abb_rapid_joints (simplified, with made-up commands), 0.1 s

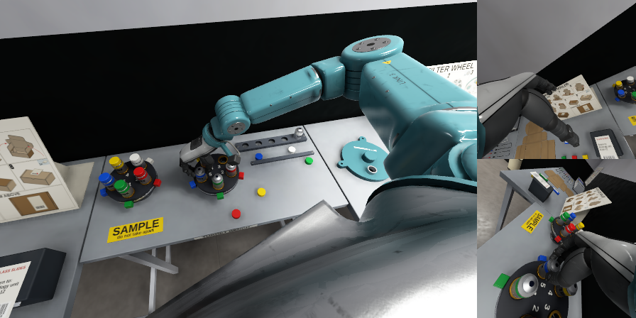R joints 86 45 -106 114 65 -37 17, 422 -94 119, 0 -1 -100, 48 87 -1, 24, tips 13 27 124, 24 65 126, 6 65 125. L joints 108 58 -49 97 80 -112 33, 447 351 528, 0 0 -100, -100 0 0, 96, tips 15 12 123, 21 -106 124, 4 -106 125. Torso joints 393. Base. Head -31 54. Camera 105 -38 590, 50 -31 -81, -52 -85 0
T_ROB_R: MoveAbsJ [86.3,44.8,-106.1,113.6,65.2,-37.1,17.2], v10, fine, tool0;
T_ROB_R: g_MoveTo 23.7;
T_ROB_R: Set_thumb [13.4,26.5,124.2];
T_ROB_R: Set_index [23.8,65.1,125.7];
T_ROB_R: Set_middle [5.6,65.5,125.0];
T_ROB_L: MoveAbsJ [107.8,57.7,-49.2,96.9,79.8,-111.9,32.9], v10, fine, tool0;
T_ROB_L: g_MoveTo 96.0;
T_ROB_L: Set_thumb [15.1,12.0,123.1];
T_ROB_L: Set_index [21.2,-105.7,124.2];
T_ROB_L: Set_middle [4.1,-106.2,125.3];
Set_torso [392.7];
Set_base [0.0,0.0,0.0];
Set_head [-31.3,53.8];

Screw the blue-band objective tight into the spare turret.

T_ROB_R: MoveAbsJ [72.9,44.5,-92.4,120.4,41.4,-56.2,48.7], v600, fine, tool0;
T_ROB_R: g_MoveTo 8.7;
T_ROB_R: Set_thumb [18.4,47.5,118.2];
T_ROB_R: Set_index [22.0,53.8,122.5];
T_ROB_R: Set_middle [5.5,55.8,121.2];
T_ROB_L: MoveAbsJ [107.7,57.8,-49.2,97.0,79.9,-111.8,32.9], v10, fine, tool0;
Set_base [-0.2,-0.1,0.0];
Set_head [-31.1,53.8];
